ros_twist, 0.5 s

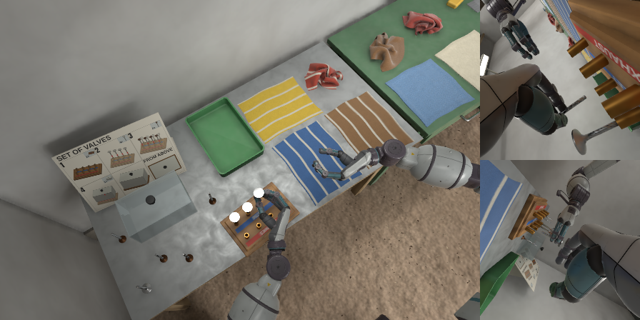R 798 -222 174, 88 47 -1, -47 88 0, 41, tips 21 27 153, 30 88 155, 6 89 154. L 817 43 152, 99 7 10, -6 100 -3, 3, tips 22 -44 153, 29 -68 155, 5 -68 155. Base. Camera 526 261 1268, 37 -20 -91, -58 -81 -6

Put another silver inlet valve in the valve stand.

right_twist: {linear: {x: 0.000, y: 0.000, z: 0.000}, angular: {x: 0.00, y: 0.00, z: 0.00}}
right_gripper: {position: 0.041}
right_thumb: {thumb_x: 0.000, thumb_y: 0.000, thumb_z: 0.000}
right_index: {index_x: 0.000, index_y: 0.000, index_z: 0.000}
right_middle: {middle_x: 0.000, middle_y: 0.000, middle_z: 0.000}
left_twist: {linear: {x: 0.001, y: -0.002, z: -0.017}, angular: {x: 0.05, y: -0.03, z: -0.01}}
left_gripper: {position: 0.000}
left_thumb: {thumb_x: 0.000, thumb_y: 0.000, thumb_z: 0.000}
left_index: {index_x: 0.000, index_y: 0.000, index_z: 0.000}
left_middle: {middle_x: 0.000, middle_y: 0.000, middle_z: 0.000}
cmd_vel: {linear: {x: 0.000, y: 0.000}, angular: {z: 0.000}}
